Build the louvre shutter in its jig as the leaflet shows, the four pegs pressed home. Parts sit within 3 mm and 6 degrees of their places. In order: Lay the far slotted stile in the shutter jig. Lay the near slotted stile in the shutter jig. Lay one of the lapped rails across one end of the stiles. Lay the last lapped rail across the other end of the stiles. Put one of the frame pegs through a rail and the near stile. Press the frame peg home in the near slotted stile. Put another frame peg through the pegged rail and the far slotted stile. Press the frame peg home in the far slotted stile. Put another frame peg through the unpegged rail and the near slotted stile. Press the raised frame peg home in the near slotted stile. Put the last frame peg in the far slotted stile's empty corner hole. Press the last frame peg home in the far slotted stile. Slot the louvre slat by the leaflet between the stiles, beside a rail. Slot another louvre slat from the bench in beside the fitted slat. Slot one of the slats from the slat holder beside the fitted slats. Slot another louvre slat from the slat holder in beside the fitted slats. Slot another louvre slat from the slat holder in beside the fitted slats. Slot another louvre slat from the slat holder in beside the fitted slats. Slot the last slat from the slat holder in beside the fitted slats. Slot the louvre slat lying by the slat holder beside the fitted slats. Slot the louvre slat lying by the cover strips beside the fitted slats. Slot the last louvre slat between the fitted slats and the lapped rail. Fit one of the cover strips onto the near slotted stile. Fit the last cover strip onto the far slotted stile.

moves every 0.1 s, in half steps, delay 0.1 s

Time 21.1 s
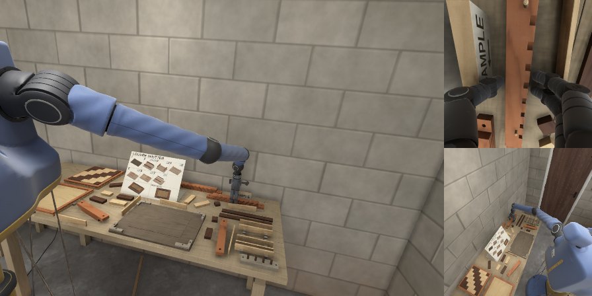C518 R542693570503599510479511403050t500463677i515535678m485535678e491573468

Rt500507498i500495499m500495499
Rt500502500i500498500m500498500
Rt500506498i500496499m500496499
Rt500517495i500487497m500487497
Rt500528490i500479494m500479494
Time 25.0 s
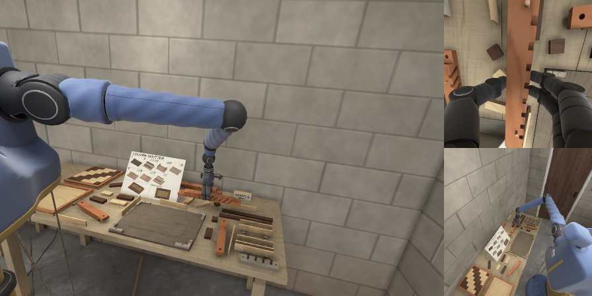C518 R490672538506599511479512403034t500472676i515528678m485528678e511528440

R396498467498498502500
R396500469
R395502473
R395504473500500500500
R393508474
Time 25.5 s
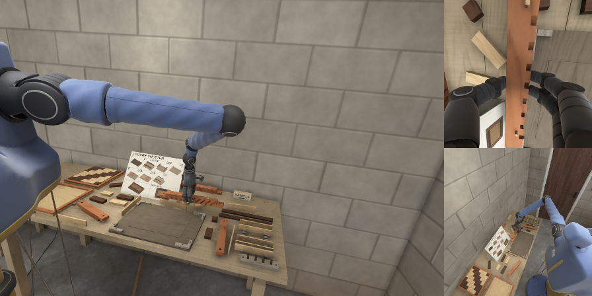C518 R463674530506599510479511403034t500472676i515528678m485528678e510535441

R395514475
R399522475
R411528477498500498500
R434530483
R459526489
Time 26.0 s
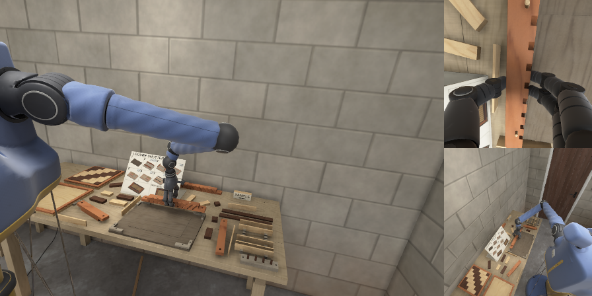C518 R439681525507599510479511403034t500472676i515528678m485528678e506555446

R481512493
R495500495
hold
hold
Rt500522492i500481493
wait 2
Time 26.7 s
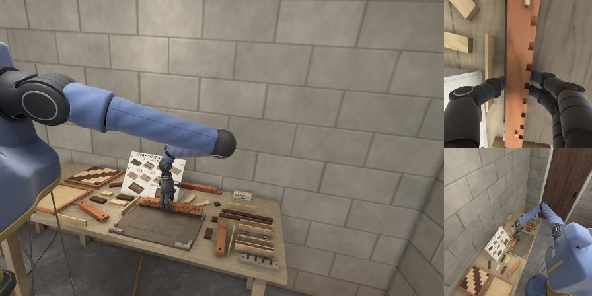C518 R437683524506599510480511403034t500472676i515528678m485528678e505558446

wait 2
R498496498
R500498500
hold
R498494498
hold
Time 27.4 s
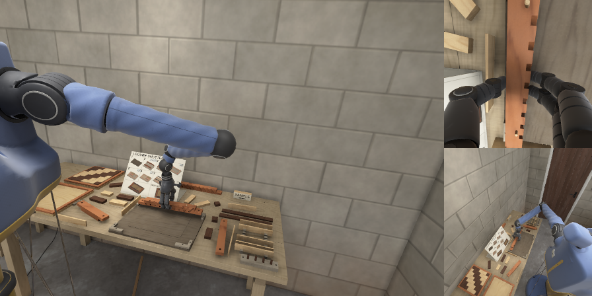C518 R437683524506599510480511403034t500472676i515528678m485528677e505558446

hold
R498500498
R498504498
R498506498498498502500
R498504498
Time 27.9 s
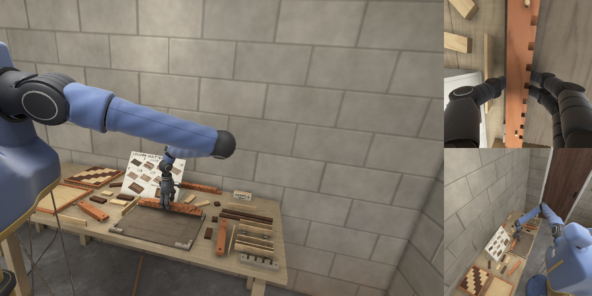C518 R437685524506599509480510403034t500472676i515528678m485528677e505559446

R500504498
R498504498498500500500
R496504499
R494504499
R496502499500500502500
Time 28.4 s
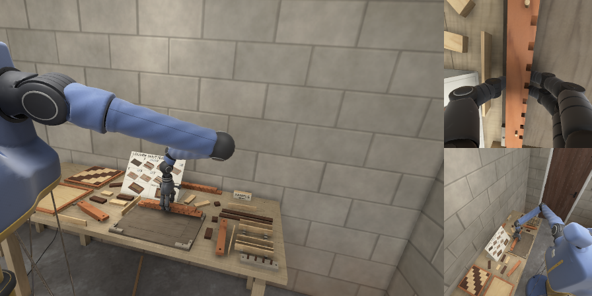C518 R437687524506600508480509402034t500472676i515528678m485528677e504561447

R496502499
R498502500501500504500
R500504500501500504500
R500504500501500504500
R500504500
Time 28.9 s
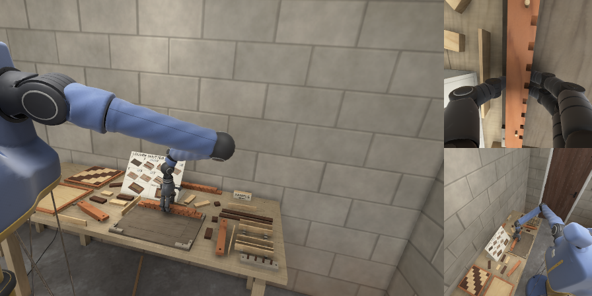C518 R437689525502600508480508402034t500472676i515528678m485528677e504560446

R500504500
R500504500
R500502500t500523492i500480493m500480493
hold
hold
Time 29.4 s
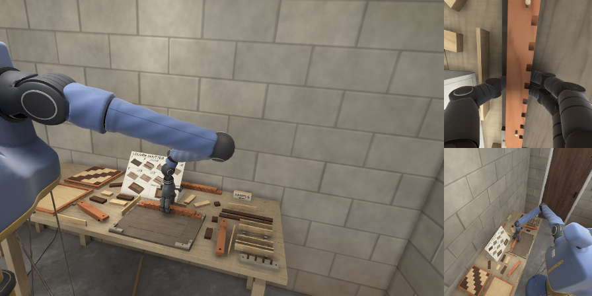C518 R437691525502600508480508402034t500472676i515528678m485528677e504561446

R498496498
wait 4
R498496500
R498498500t500514495i500487496m500487496
Rt500502500i500498500m500498500
Rt500499500i500501500m500501500
Rt500498500i500502500m500502500
